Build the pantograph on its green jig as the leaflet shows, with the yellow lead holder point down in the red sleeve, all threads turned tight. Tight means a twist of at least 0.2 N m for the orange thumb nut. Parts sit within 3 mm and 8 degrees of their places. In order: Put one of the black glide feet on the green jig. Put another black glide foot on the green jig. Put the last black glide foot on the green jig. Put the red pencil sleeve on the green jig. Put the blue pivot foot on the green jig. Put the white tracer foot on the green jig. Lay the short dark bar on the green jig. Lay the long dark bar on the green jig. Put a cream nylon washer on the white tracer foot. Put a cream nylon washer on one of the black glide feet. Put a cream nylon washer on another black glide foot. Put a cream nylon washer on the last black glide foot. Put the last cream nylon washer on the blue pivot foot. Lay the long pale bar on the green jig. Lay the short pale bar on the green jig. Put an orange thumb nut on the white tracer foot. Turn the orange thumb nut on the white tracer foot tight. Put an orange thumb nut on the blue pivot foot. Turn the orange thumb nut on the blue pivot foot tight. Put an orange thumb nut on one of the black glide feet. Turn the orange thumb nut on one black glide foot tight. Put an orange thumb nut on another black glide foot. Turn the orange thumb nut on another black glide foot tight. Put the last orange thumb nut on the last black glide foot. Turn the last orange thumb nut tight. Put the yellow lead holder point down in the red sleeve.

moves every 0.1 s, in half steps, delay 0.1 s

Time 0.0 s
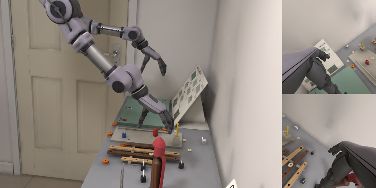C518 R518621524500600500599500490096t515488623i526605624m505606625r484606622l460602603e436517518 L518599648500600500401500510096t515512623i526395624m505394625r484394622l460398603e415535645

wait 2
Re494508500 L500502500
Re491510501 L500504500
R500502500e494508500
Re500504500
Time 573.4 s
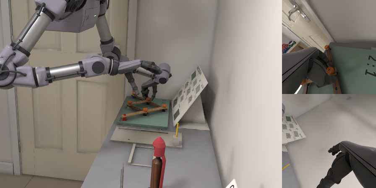C518 R509585551571571500564436542096t515488623i526605624m505606625r484606622l460602603e389571502 L519655712501600500578500437028t515474624i522431625m505431625r489460566l473463560e462587675

L500500500501500503500
hold
hold
L497500501498500499500t500498500i500502500m500503500
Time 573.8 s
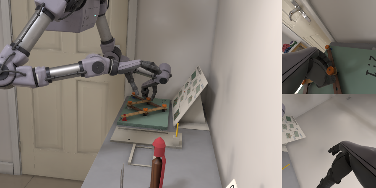C518 R509585551571571500564436542096t515488623i526605624m505606625r484606622l460602603e389571502 L519655712500600501578501437028t515474624i522431625m505431625r489460566l473463560e463586675

L497498503t500496500i500504500m500505500
Lm500505500
L500500500500508500500t500497499i500501499m500502499
L501502498500544500500t501485496i499507498m500507497r500500498l500500498
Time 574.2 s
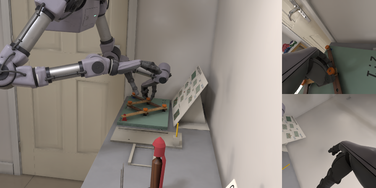C518 R509585551571571500564436542096t515488623i526605624m505606625r484606622l460602603e389571502 L519655713500600500578500437022t515472624i522434625m505435626r489460566l473463560e462586676

L500502500500582500500t503473490i499513496m500512494r500500497
L498500499500600500500t504467485i499517494m500516492l500500497
L498500499500606500500t503468486i499517494m500516493r500500497
L498500499501608498500t503470487r500500497l500500498
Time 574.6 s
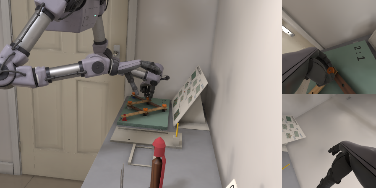C518 R509585551571571500564436542096t515488623i526605624m505606625r484606622l460602603e389571502 L519655712499600500530500405017t516468623i522435625m505436624r489460563l473462557e450589675

L497500501499606497500t502473489i499516495m500515494l500500498
L497500501499604497500t502476491i499514496m500513495r500500497l500500498
L497500501499606497500t502479492i499511497m500511496l500500498
L497500501498606499500t501483494i499509497m500509496r500499497l500499498
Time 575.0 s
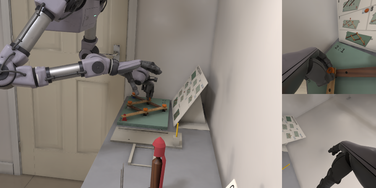C518 R509585551571571500564436542096t515488623i526605624m505606625r484606622l460602603e389571502 L519655712500600500456500410018t515468624i522436625m505436625r489460559l473462555e431586682

L497500501498606499500t501486496i499507498m500507497l500499498
L499500502499600497500t500488497m500506498l500499498
L499500502499596497500t500488497r500499499
L499500502498588499500i500506498l500499499
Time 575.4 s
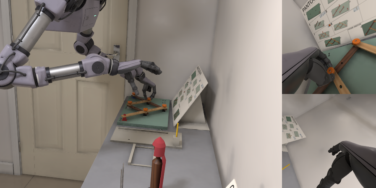C518 R509585551571571501564436542096t515488623i526605624m505606625r484606622l460602603e389571502 L518655712500600500407500464019t515470624i522436625m505436625r488459557l473461552e421577696

L498500504498580499500t501487496r500499499
L498502504498574499500
L498502504497576501500t501486495i499507498m500507497r500499499l500499499
L499500502499574502500t501484495i499509498m500508497
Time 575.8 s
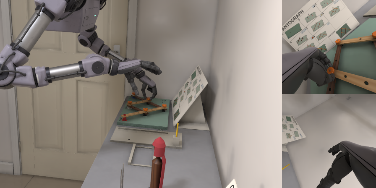C518 R509585551571571500564436542096t515488623i526605624m505606625r484606622l460602603e389571502 L518656713500600501402500522019t516469624i522435625m505436625r488458556l472461551e424568709

L499500502499578502500t501482493i499510497m500509496
L501500503497586501500t501479493i499511497m500510496
L501500503497594501500t501480493
L502500501497600501500
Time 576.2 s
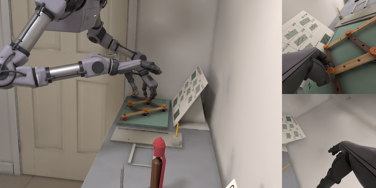C518 R509585551571571500564436542096t515488623i526605624m505606625r484606622l460602603e389571502 L518656713500600501431499572018t516469623i522435625m505436625r488457555l472460551e435563716

L502500501497606501500
L502500501497606501500t500482494
L502500501499604502500
L503500499501606503500t500483494i499510497m500509496
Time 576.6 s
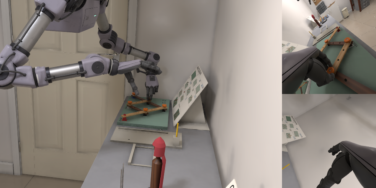C518 R509585551571571500564436542096t515488623i526605624m505606625r484606622l460602603e389571502 L518656713501600500499500600018t516469623i522435625m505436625r488457555l472460551e454569710

L503500499501606503500
L503500499501608503500t501484495m500509497
L503500499501600503500
L501498498501564503500
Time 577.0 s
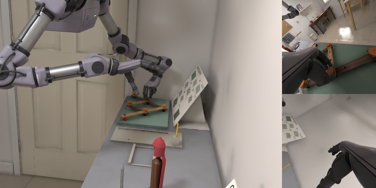C518 R509585551571571500564436542096t515488623i526605624m505606625r484606622l460602603e389571502 L519656713501600499568500573018t515469623i522435625m505436625r488457555l472460551e473573696

L501498498
hold
Lt500490497i500506499m500505498
Li500505499
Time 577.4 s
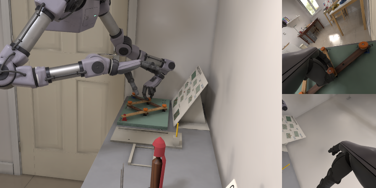C518 R509585551571571500564436542096t515488623i526605624m505606625r484606622l460602603e389571502 L519656713500600499581500559019t515469624i522435625m505436625r488457555l472460551e477574691

Lt500493498i500504499m500504499
L501500498502500501500t500497499i500502499m500502499
L501500498502492501500t501500500i500500499m500500499
L501500498502458501500t500501500m500499500
L500500500500420500500i500499500
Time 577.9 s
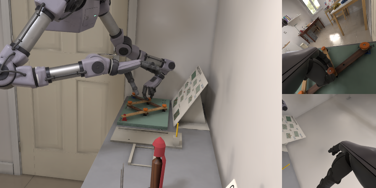C518 R509585551571571500564436542096t515488623i526605624m505606625r484606622l460602603e389571502 L519656713500600500577500563021t516471624i522434625m505435625r488457555l472460551e477574691

L498500504500398500500i500499500m500499500
L497500501501396498500t500501500i500498501m500498500
L498500499499394497500i500498500
L498500499499394497500m500499500
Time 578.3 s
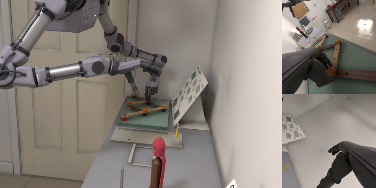C518 R509585551571571501564436542096t515488623i526605624m505606625r484606622l460602603e389571502 L519656713499600502517498598024t515472624i522432625m505433625r488457555l472460551e465572702

L497500501499392497500i500501500
L496500498499396497500t500501500m500499500r500501503l500501502
L496500498499400497500t500502500i500501500r500501505l500501504
L498500499499400497500r500501505l500501504
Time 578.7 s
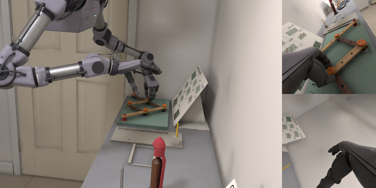C518 R509585551571571501564436542096t515488623i526605624m505606625r484606622l460602603e389571502 L518656713498600501444498583025t515473624i522433625m505432625r488458557l472460552e444566714

L499500497500410496500i500499500r500501505l500501505
L499500497502420496500r500501504
L502500496502424496500l500501502
L502500496502424496500
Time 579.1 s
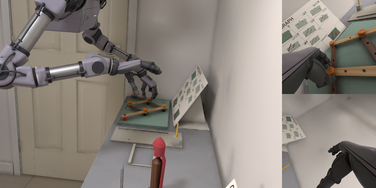C518 R509585551571571500564436542096t515488623i526605624m505606625r484606622l460602603e389571502 L518656713498600500406498534027t515474624i522432625m505432625r489459563l473462557e429564714

L502500496502424496500r500501501l500501501
L502500496503422497500r500501502l500500502
L501500498503412499500l500500502
L503500499503402499500
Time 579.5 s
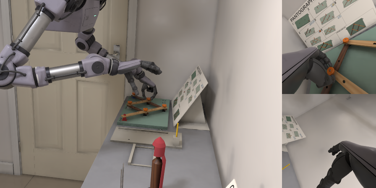C518 R509585551571571500564436542096t515488623i526605624m505606625r484606622l460602603e389571502 L518655713499600500402499478027t515474624i522432625m505432625r489460565l473462558e421572703

L503500499503398497500r500500501
L503500499503396497500
L503500499503394499500
L503500499504394502500
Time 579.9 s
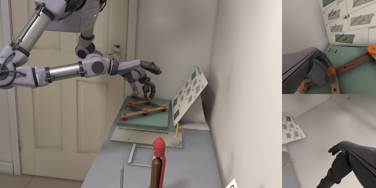C518 R509585551571571500564436542096t515488623i526605624m505606625r484606622l460602603e389571502 L518656712500600499443499418027t515474624i522432625m505432625r489460566l473462559e424582688

L503500499504396502500
L503500499502396501500
L502500501502392501500
L504498502501392503500
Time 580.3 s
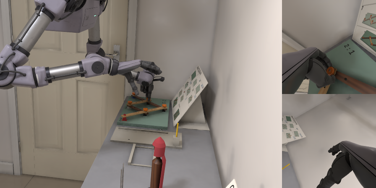C518 R509585551571571500564436542096t515488623i526605624m505606625r484606622l460602603e389571502 L519656712501600500514499401027t515474624i522432625m505432625r489460566l473462559e440589677

L502498501501392503500
L500498500501406503500
L500498500501444503500
L500498500501478503500
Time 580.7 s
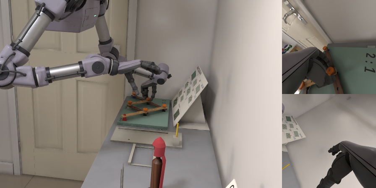C518 R509585551571571500564436542096t515488623i526605624m505606625r484606622l460602603e389571502 L519656713501600500575500434027t515474624i522432625m505432625r489460566l473462559e460587675

hold
hold
L500500500499500502500i500501500m500502500
L497500501t500497500i500504500m500505500
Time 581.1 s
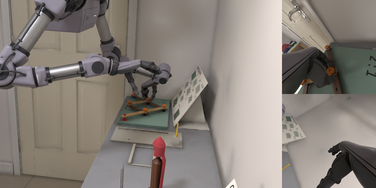C518 R509585551571571500564436542096t515488623i526605624m505606625r484606622l460602603e389571502 L519655713500600501578501437027t515474624i522432625m505432625r489460566l473462559e463586675

hold
L499500502498508499500i500504500m500503500
L501502498498546499500i500501500
L501502498498584499500t501485496i499507498m500508497r500499498l500500499
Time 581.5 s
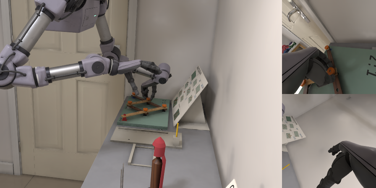C518 R509585551571571500564436542096t515488623i526605624m505606625r484606622l460602603e389571502 L519655713500600500574500433022t515472624i522435625m505436625r489460566l473462559e462587675

L497502497500602500500t503473490i499513496m500514494r500500497l500500497
L498500499500606500500t503470488i499515495m500515493
L498500499498610499500t502473489i499516494r500500497
L498500499499610497500t502476491i499514495m500514494r500500497l500500498
